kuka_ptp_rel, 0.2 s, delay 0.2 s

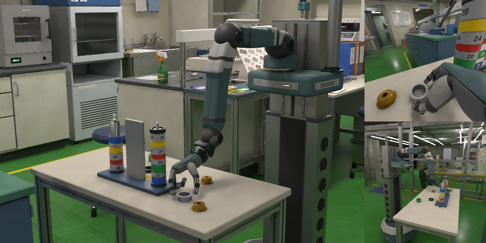R joints -4 76 95 -47 59, 676 78 25, 45 55 -71, 77 -64 0, 36, tips 15 11 124, 15 81 126, 7 43 74. Torso joints 737. Base. Camera 1730 1159 593, -68 -70 -22, -72 70 -1

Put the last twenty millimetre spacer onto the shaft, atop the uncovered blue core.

PTP_REL {A1 0.03, A2 0.22, A3 -0.43, A4 0.27, A5 -0.15}
GRIP(28.2)
SET_thumb({thumb_x 0.8, thumb_y -0.4, thumb_z 0.0})
SET_index({index_x 0.0, index_y -1.7, index_z 0.0})
